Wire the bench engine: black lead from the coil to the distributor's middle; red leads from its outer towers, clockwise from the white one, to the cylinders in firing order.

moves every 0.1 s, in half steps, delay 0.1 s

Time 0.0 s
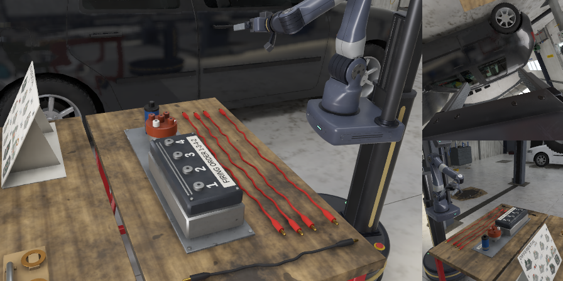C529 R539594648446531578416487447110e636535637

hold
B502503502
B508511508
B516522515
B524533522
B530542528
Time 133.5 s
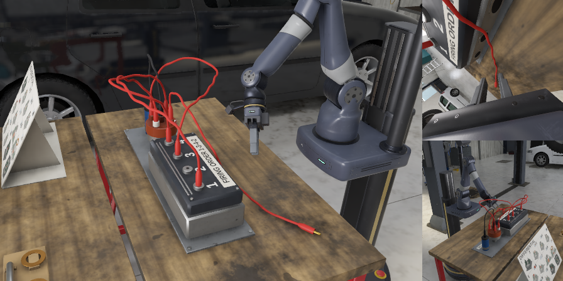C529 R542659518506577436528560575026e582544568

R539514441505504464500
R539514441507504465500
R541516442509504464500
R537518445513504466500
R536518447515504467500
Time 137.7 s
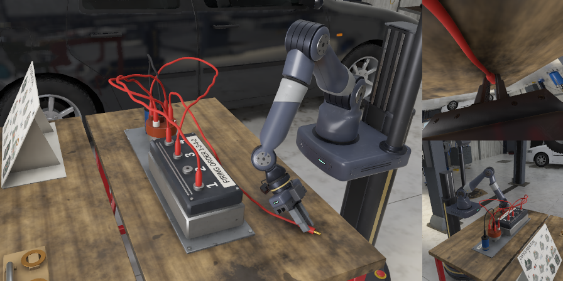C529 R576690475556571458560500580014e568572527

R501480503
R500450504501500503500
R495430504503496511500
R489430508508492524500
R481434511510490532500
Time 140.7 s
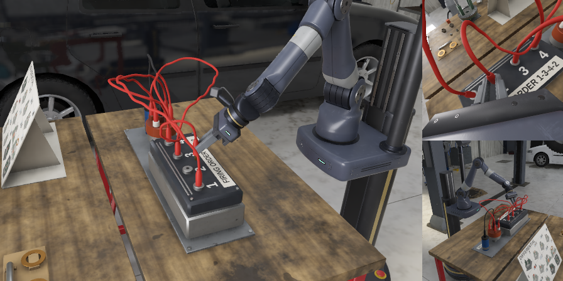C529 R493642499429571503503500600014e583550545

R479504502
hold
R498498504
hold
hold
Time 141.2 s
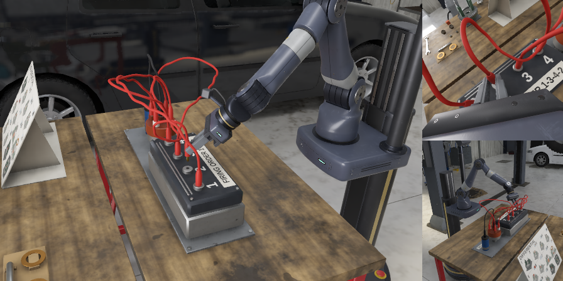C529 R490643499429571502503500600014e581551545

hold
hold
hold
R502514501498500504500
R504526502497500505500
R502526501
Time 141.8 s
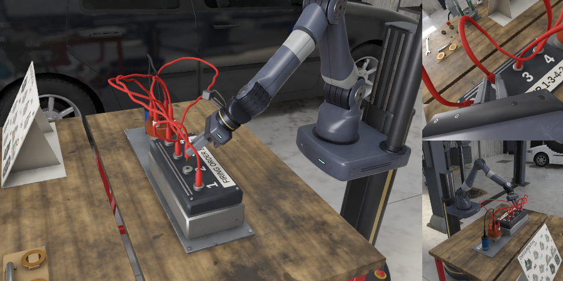C529 R490646499428569502503501600014e580552544

R501516503
R501514503
R501514503
R501518503
R501524503
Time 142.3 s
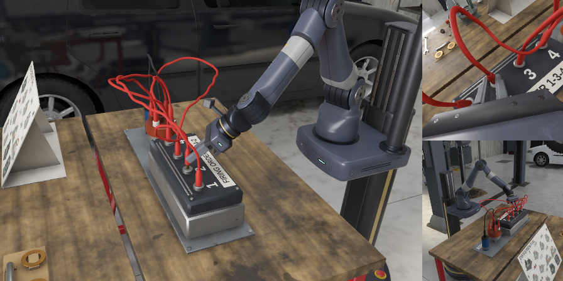C529 R490650499427568502503501600014e579554542

R501536503500500496500
R499548502500500491500
R499548502499500488500
R496552503499500488500
R498548504499500488500
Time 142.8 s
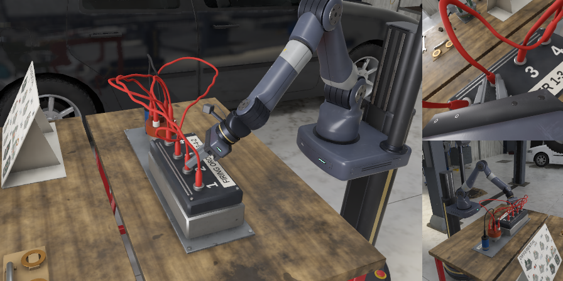C529 R490653499428569502503501600014e577556540

R498546504
R499532502499500493500
R501516503500500496500
R501504503501500498500
R501496503
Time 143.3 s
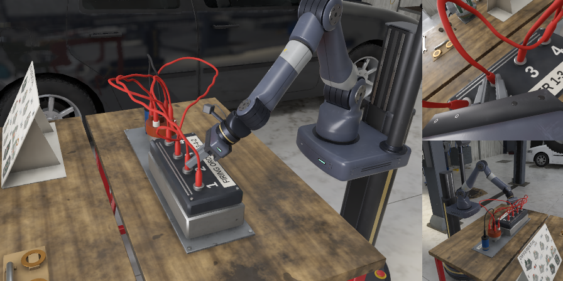C529 R490653499427569502503501600014e577555541

R501494503500500500500
hold
hold
R501494503500500500540
R501494503500500500540
R504494502500500500540
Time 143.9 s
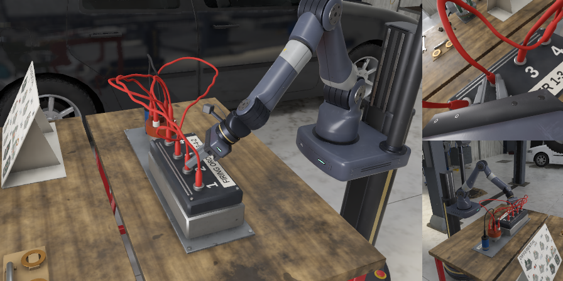C529 R490653499428569502503501600024e578555541

R504500502500500500536
hold
hold
hold
hold
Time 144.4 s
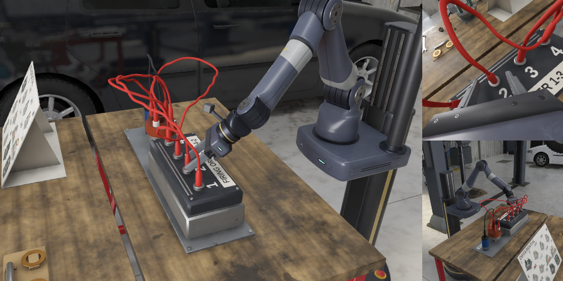C529 R490653499428569502503501600060e578555541

R504496502
R514486503
R530472502
R554464501
R572462499
R588468500
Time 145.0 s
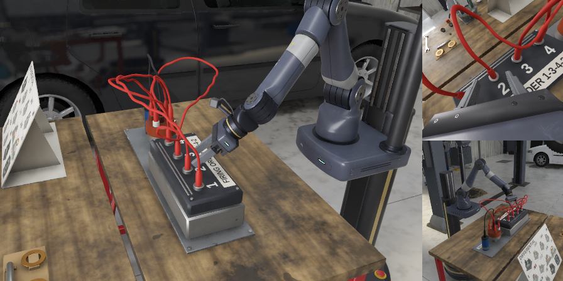C529 R499647499428569502503501600060e586549544

R595478499
R595484499
R590486499
R579488500
R567492501
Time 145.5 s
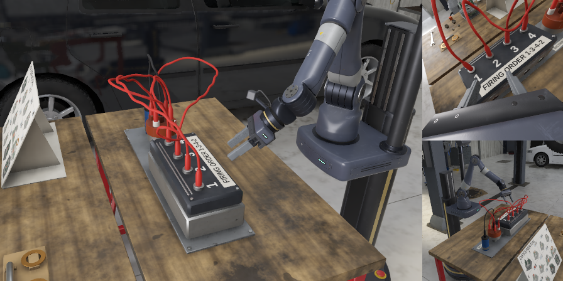C529 R523642498427569502503501600060e600543549

R554494501
R543494500
R524498501
hold
hold
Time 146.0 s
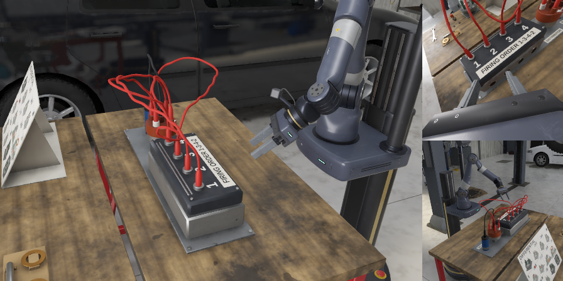C529 R535641498428569502503501600060e604541551

hold
hold
hold
hold
hold
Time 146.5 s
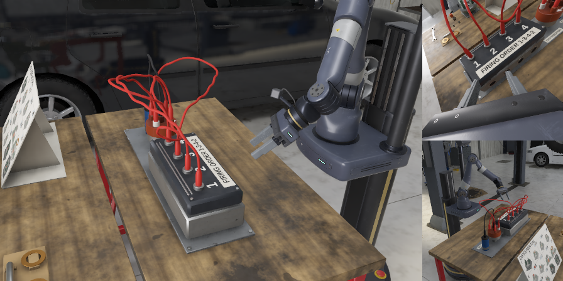C529 R534641498428569502503501600060e604541551

hold
hold
hold
hold
hold
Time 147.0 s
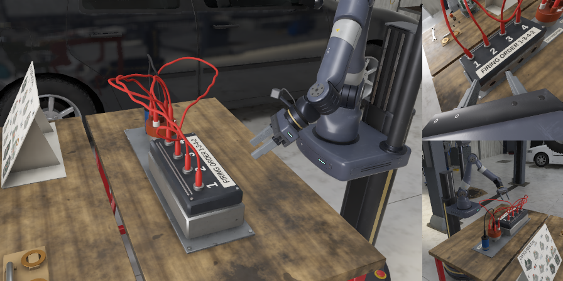C529 R534641498428569502503501600060e604541551

done
